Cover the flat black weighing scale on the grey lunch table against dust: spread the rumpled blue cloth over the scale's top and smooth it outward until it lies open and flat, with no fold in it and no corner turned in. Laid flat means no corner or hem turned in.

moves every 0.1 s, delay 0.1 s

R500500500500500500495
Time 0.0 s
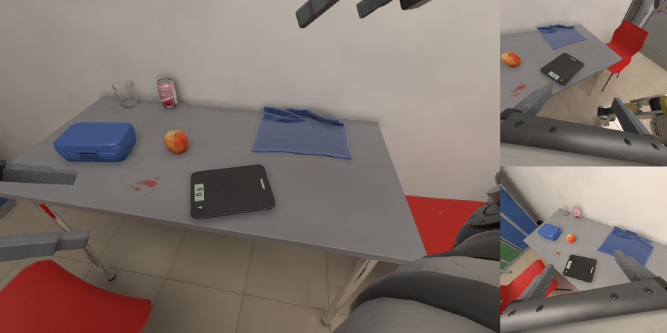C543 R531517349454562564582502557110e604537314 L447563304568558545556500417110e389563218

R499507506499499499500
R498517515497497497493
R497528524496495495500
R497536530495493494493
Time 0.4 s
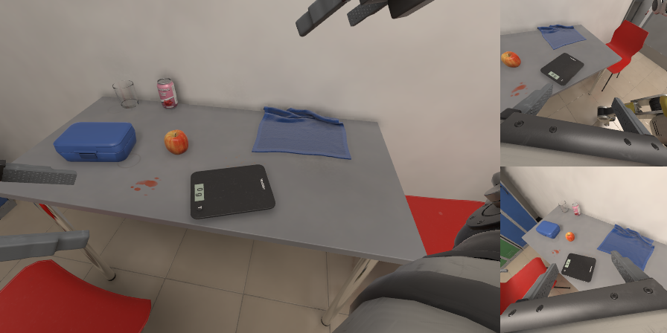C543 R530522353454565560580502560098e604539314 L447563304568558545556500417110e389563218

R497540533494493494500
R496540534493493494493
R495540533494492493500
R494541532494492493493
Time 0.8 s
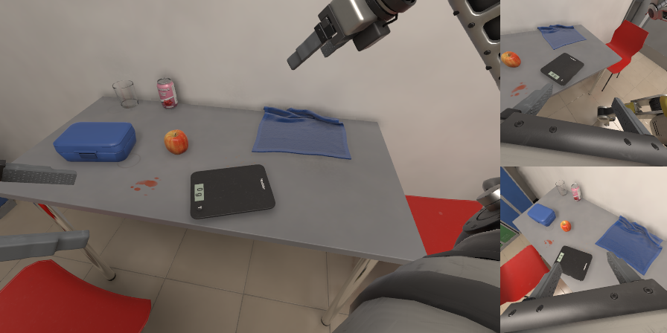C543 R528539367454574549573501568084e602545314 L447563304568558545556500417110e389563218

R495537528495494494500e505474500
R497530523496496496500e495491507
R496525519497497497500
R494527519497499497493
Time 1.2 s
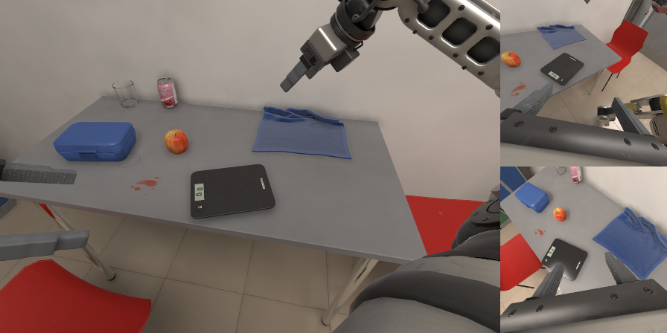C543 R527554378456581539567501574077e603538315 L447562304568558545556500417110e389563218

R493535523497504497500
R491541527498509497494
R490544528498511498500
R490545527498511498493
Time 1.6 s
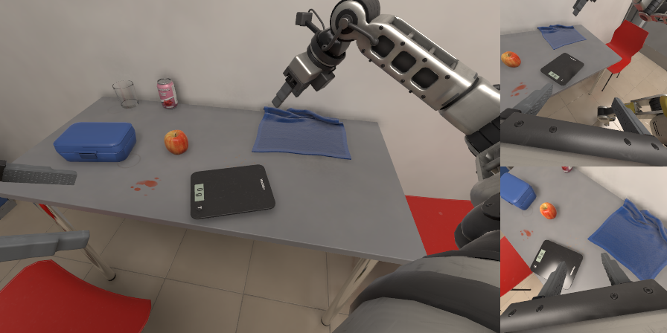C543 R523570388463585538572501569064e594549321 L447563304568558545556500417110e389563218

R490545526498511498500
R489545526498512498493
R489546525498513498500
R489545525498513498495
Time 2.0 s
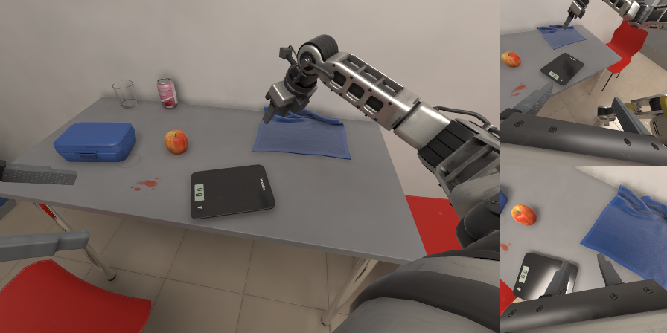C543 R519589399472587540583501556050e583559326 L447563304568558545556500417110e389563218

R489545525498511498500
R489542526499508499500
R491538525
R493532523500502500500
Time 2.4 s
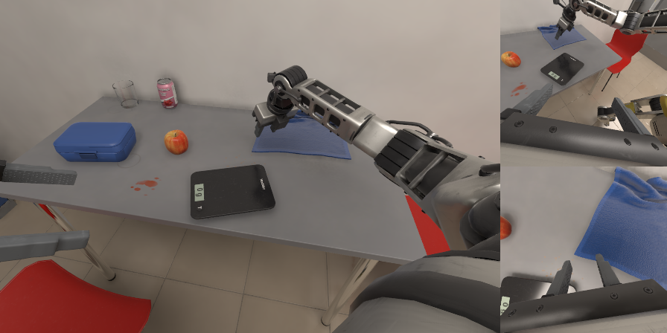C543 R514608410480589541589500545045e569565329 L447563304568558545556500417110e389563218

R495524519
R496516514
R499507508
hold
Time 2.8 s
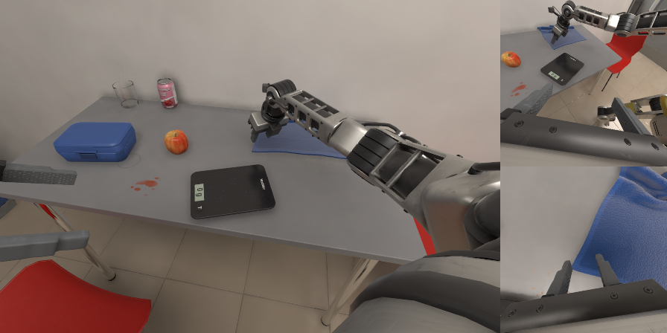C543 R511618417480589540590500544045e558566331 L447563304568558545556500417110e389563218

hold
R500500500
R500503501
R501512502
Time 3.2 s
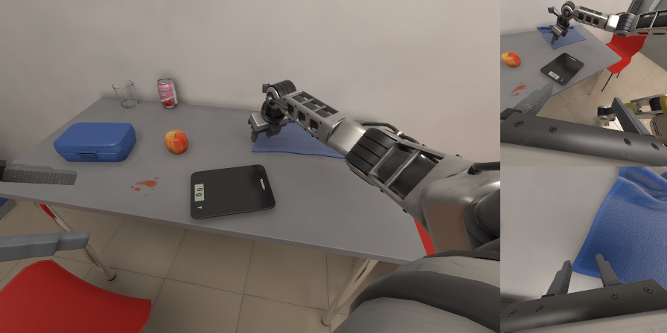C543 R511618417480589541590500544045e557566332 L447563304568558545556500417110e389563218

R501520503501500501500
R501523502
R501517501
hold
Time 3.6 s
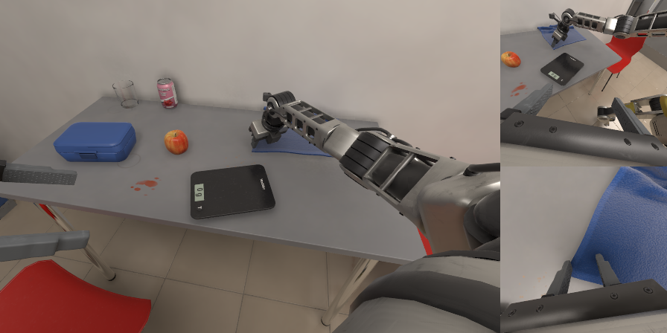C543 R512626418479589542590500544045e555568331 L447563304568558545556500417110e389563218

R501503500
R501504500
R501505499
hold
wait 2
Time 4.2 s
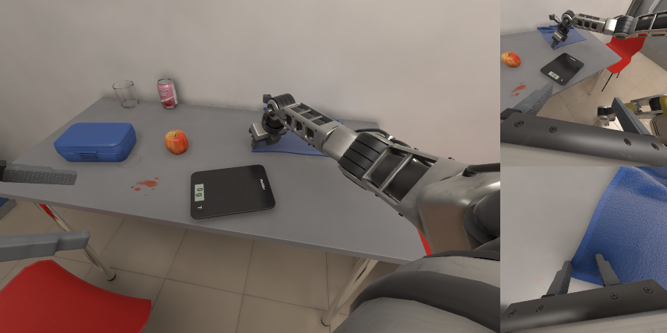C543 R512626419479588542590500544045e554568331 L447563304568558545556500417110e389563218

R501505500499501499490
R502505500
R503505500499500500490
R505505501499500500490
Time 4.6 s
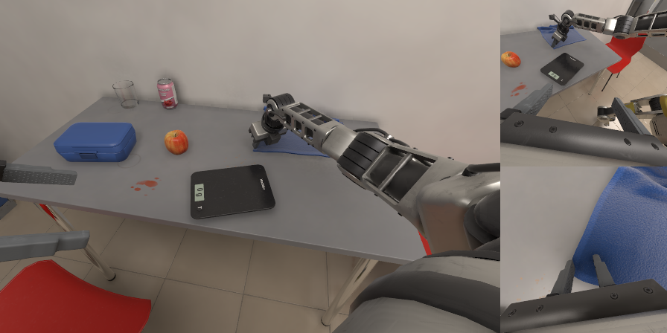C543 R512626419479588542590500544026e554568331 L447563304568558545556500417110e389563218

R506505501499500499490
R506505501499500499490
R506504501499500499492
R506505502500500499492
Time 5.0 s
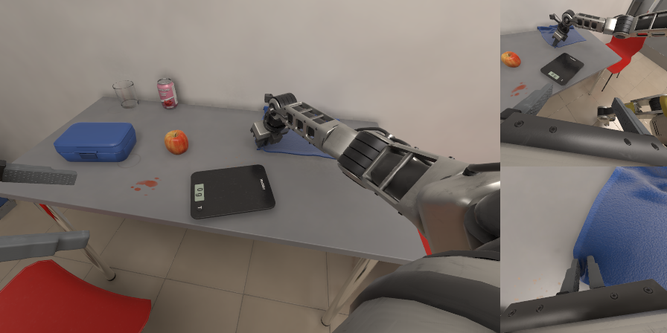C543 R513626420479588542590500544007e554568331 L447563304568558545556500417110e389563218

R505505501
hold
R503505500499501500495
hold
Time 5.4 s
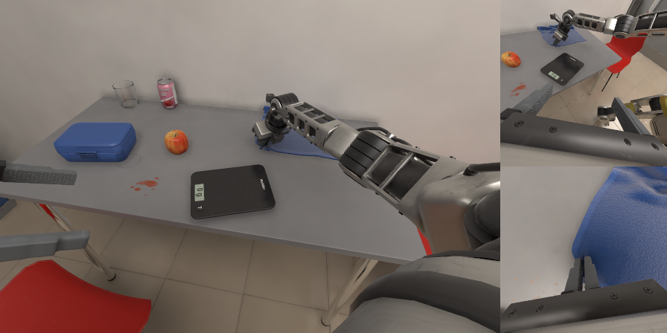C543 R514626420479588543590500544003e554567331 L447563304568558545556500417110e389563218

R502505500499500499500
hold
R502505499
hold
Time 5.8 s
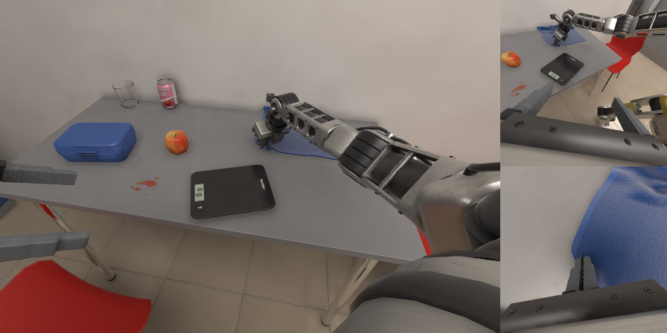C543 R514626420479588542590500544003e554567332 L447563304568558545556500417110e389563218

hold
R500491496
R500481492
R497470486499499499500
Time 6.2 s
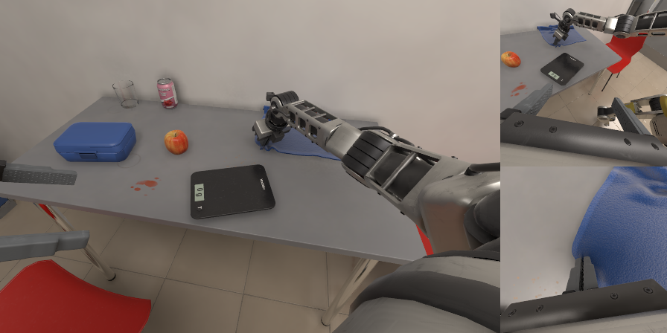C543 R514623419480588542590500544003e555567331 L447563304568558545556500417110e389563218

R495464480498499499500
R493463475498499499500
R493468471497498499500
R491477464497498499500
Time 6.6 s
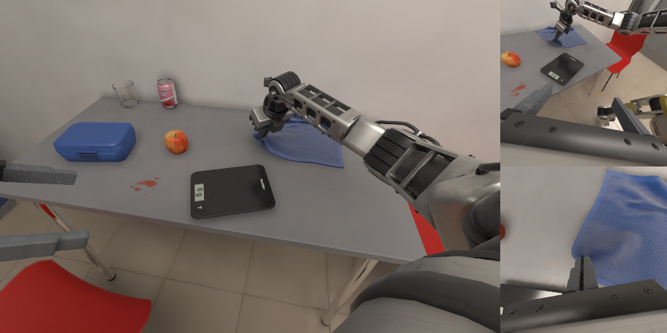C543 R512609410481589540589499545003e564566330 L447563304568558545556500417110e389563218

R490485460497498499500
R490492457497497499500
R490497456
R490499455498497499500
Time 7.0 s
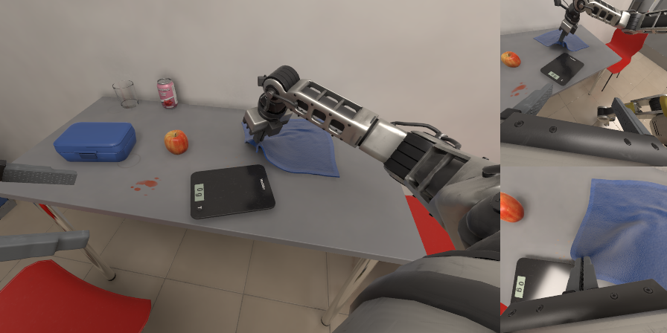C543 R508603393481591536588499548003e572565328 L447563304568558545556500417110e389563218

R489500455498497499500
R486500457498497499500
R483501458498497499500
R477501462498497500500e489512498
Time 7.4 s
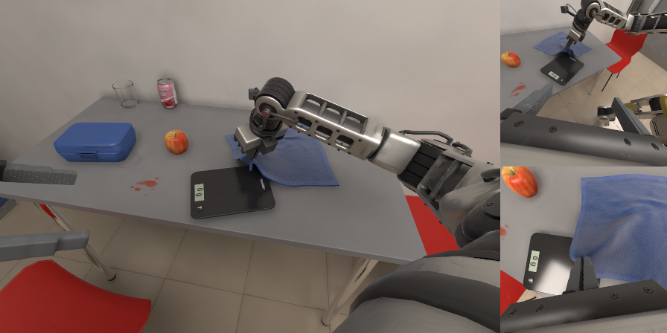C543 R503603374480592534586499552003e577567325 L447563304568558545556500417110e389563218

R471502466498497500500
R466505472
R463508477500498500500
R460511481500497500500
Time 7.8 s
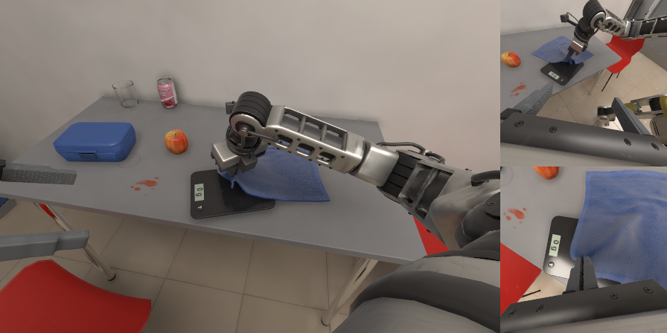C543 R490605361480593531584500554003e570572325 L447562304568558545556500417110e389563218

R460511484500497500500
R463511486500497501500
R468509488501498501500
R474507491
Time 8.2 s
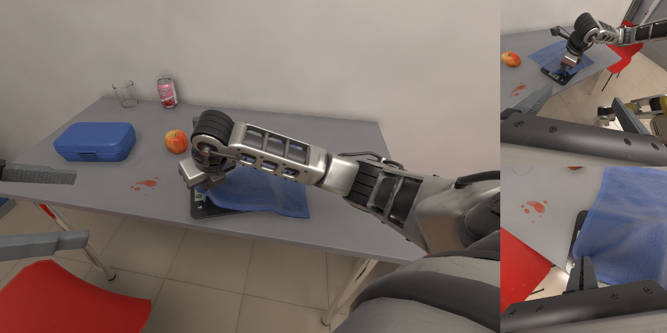C543 R474609354478593531582500558003e556577325 L447562304568558545556500417110e389563218

R480505494500498500500
R490503496
R497501498
R500500500
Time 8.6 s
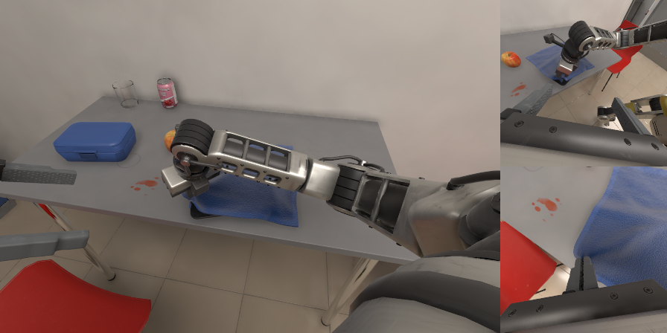C543 R467611352478593531581500559003e548578324 L447562304568558545556500417110e389563218

hold
hold
R495504500
R490509500
R486512500
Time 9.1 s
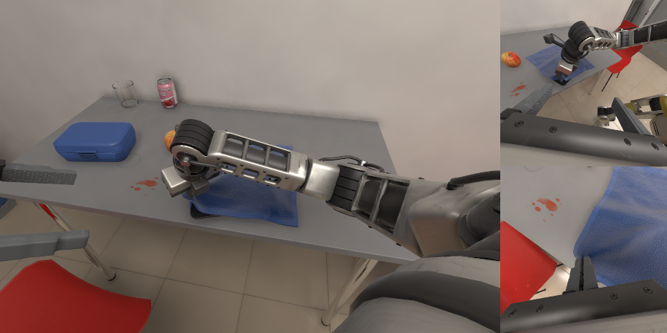C543 R466612352478593530581500559003e547579324 L447562304568558545556500417110e389563218

R486512501
R488511501
R491508501501500500521
R495504500
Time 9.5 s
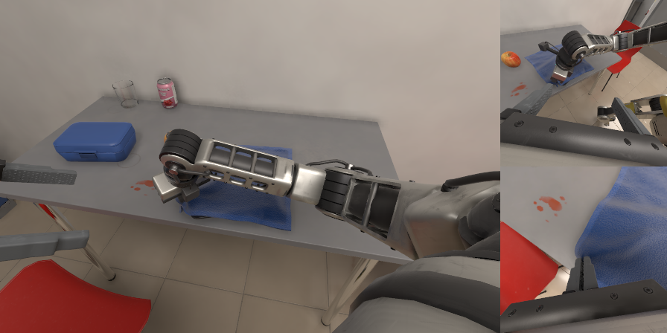C543 R460617352478593530581500559003e542580323 L447563304568558545556500417110e389563218

hold
hold
R499502499
R493511494
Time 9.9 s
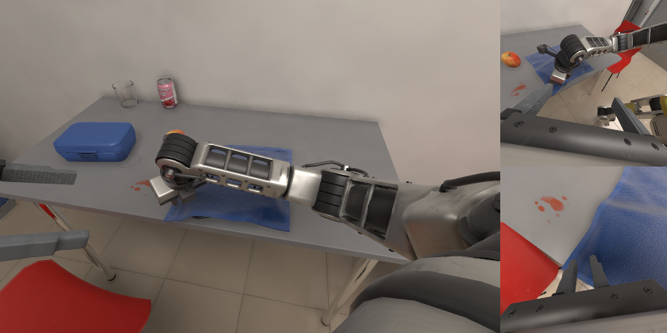C543 R459618352478592531581499559024e541580323 L447562304568558545556500417110e389563218

R487520490
R489520491
R496514496
R497507497e499497502
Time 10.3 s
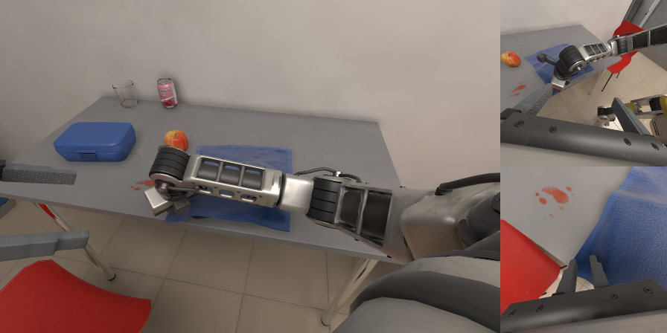C543 R455624349478592531581499559024e538582320 L447563304568558545556500417110e389563218

R494503496e497494504
R492501494
R490501492
R490501492499500500500
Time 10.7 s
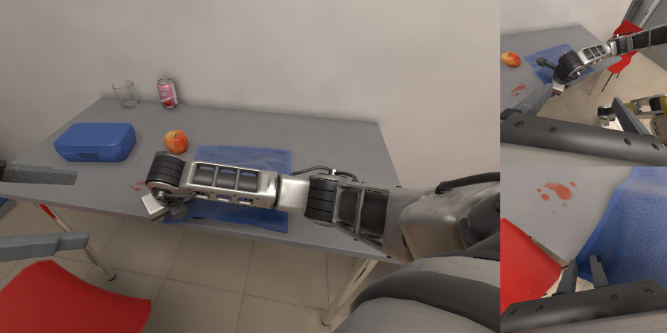C543 R453626347478592531581499559024e537581321 L447563304568558545556500417110e389563218

R490500492e492496502
R491494493e493491506
R492487494e494491506
R495478496
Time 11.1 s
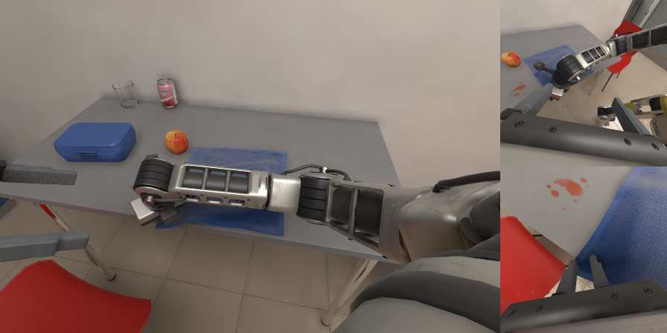C543 R449625344478593531581500559024e533579322 L447563304568558545556500417110e389563218

R497474498
R499482500
R500493500
hold
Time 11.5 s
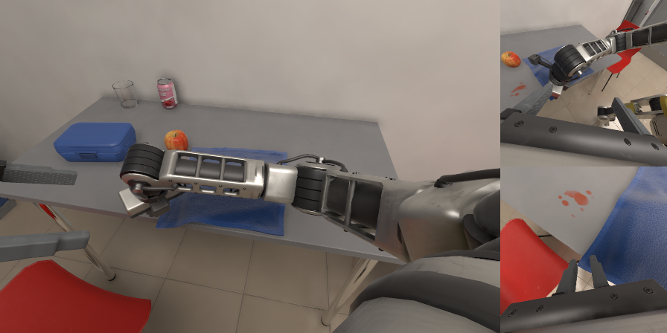C543 R447617343478592531581500559024e531576324 L447563304568558545556500417110e389563218

hold
R510492505501501500509
R521483510501502501524
R530475514501503501500
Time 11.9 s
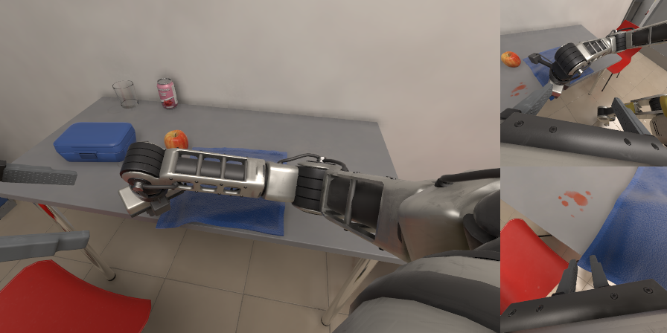C543 R449615344478592531581500558032e533576324 L447563304568558545556500417110e389563218

R535472516501503501515
R538469517501503501500
R539469517501503501515
R538469518501504500500
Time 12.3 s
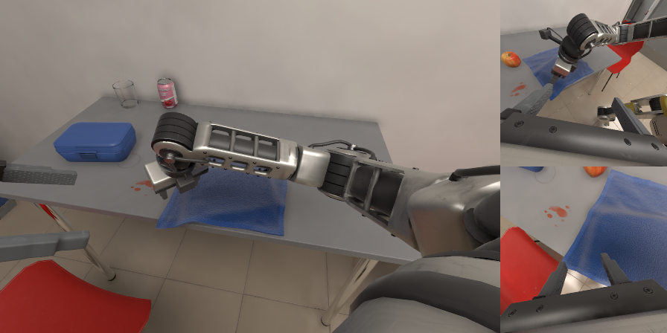C543 R463603350477591534584500555063e545572329 L447563304568558545556500417110e389563218

R538469518502504500514
R538468518502504500500
R537469517501503501512
R533472516501503501500
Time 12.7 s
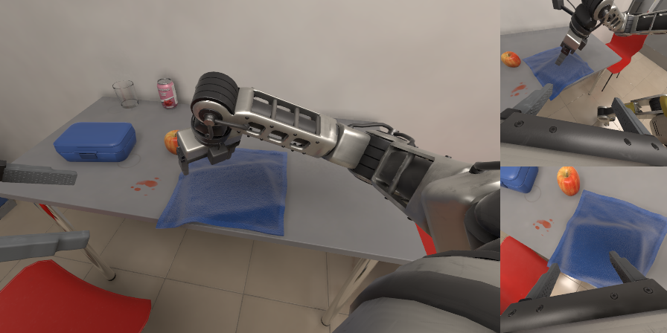C543 R480590358479590537586500550092e559566332 L447563304568558545556500417110e389563218

R530476513501503500506
R524481511
R518486508500501500500
R509492505
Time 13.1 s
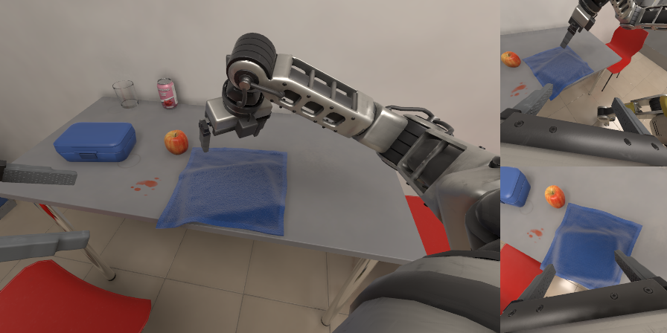C543 R493579363479590539588500547110e569559332 L447563304568558545556500417110e389563218

hold
R500500500
hold
hold
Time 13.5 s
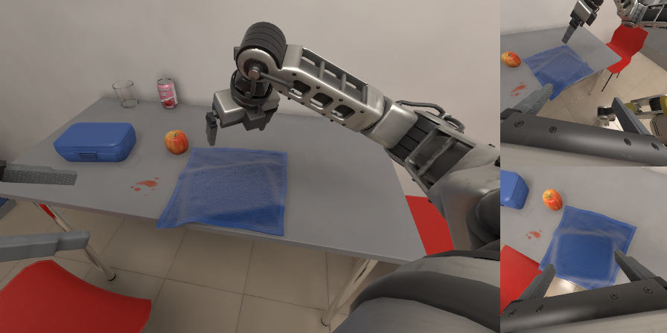C543 R495577364479590539588500547110e571558332 L447563304568558545556500417110e389563218

hold
hold
hold
hold
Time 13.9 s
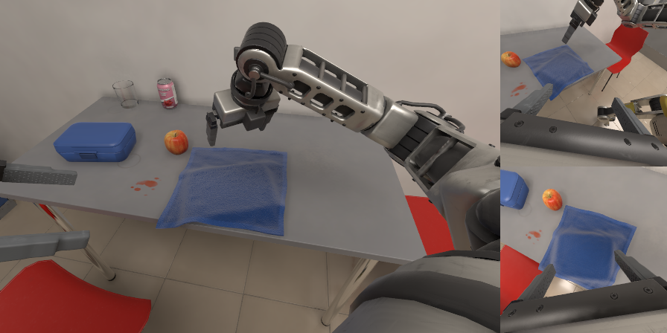C543 R495577364479590539588500547110e571558332 L447563304568558545556500417110e389563218

hold
hold
hold
hold
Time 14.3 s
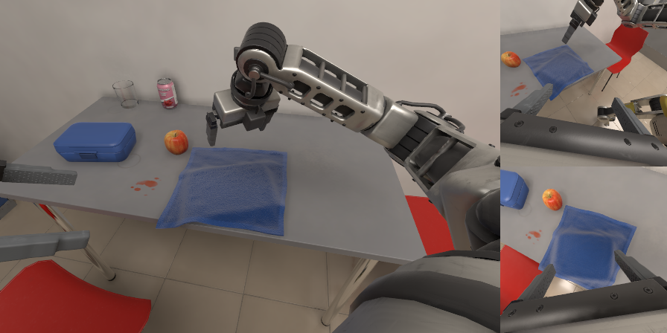C543 R495577364479590539588500547110e571558332 L447563304568558545556500417110e389563218

done
